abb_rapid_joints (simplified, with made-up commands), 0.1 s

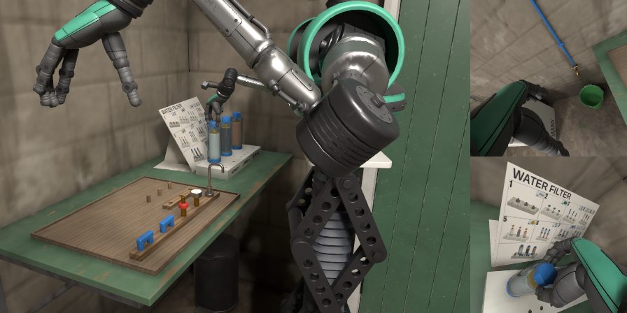R joints -19 52 27 110 27 -81 52, 378 -555 216, 0 0 -100, 61 -80 0, 44, tips 15 17 124, 24 76 125, 7 76 125, -10 41 59, -21 40 54. L joints 21 70 16 112 72 -96 15, 419 426 462, 0 0 -100, -100 0 0, 96, tips 15 12 123, 21 -106 124, 4 -106 125, -13 -107 122, -28 -104 102. Torso joints 433. Base. Camera 173 944 542, 7 -95 -30, -100 -8 1
T_ROB_R: MoveAbsJ [-19.3,51.5,26.9,110.2,27.1,-80.5,52.0], v10, fine, tool0;
T_ROB_R: g_MoveTo 43.7;
T_ROB_R: Set_thumb [14.7,17.3,124.3];
T_ROB_R: Set_index [24.4,76.2,125.2];
T_ROB_R: Set_middle [6.6,75.7,125.2];
T_ROB_R: Set_ring [-9.6,40.6,59.3];
T_ROB_R: Set_little [-21.1,39.5,53.5];
T_ROB_L: MoveAbsJ [21.0,69.8,16.1,111.6,71.6,-96.1,14.9], v10, fine, tool0;
T_ROB_L: g_MoveTo 96.0;
T_ROB_L: Set_thumb [15.0,12.0,123.1];
T_ROB_L: Set_index [21.1,-105.7,124.2];
T_ROB_L: Set_middle [4.0,-106.2,125.3];
T_ROB_L: Set_ring [-12.5,-106.9,121.5];
T_ROB_L: Set_little [-28.1,-104.4,102.2];
Set_torso [433.4];
Set_base [0.0,0.0,0.0];

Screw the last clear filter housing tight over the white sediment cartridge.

T_ROB_R: MoveAbsJ [-26.9,51.9,35.6,107.5,44.8,-66.8,22.5], v400, fine, tool0;
T_ROB_R: g_MoveTo 45.9;
T_ROB_R: Set_thumb [14.9,15.9,124.3];
T_ROB_R: Set_index [23.4,77.2,125.2];
T_ROB_R: Set_middle [6.6,76.6,125.2];
T_ROB_R: Set_ring [-9.6,40.0,61.9];
T_ROB_R: Set_little [-20.7,38.8,56.2];
T_ROB_L: MoveAbsJ [21.3,69.9,15.7,111.4,71.6,-95.9,14.9], v20, fine, tool0;
Set_base [-0.1,0.0,0.0];
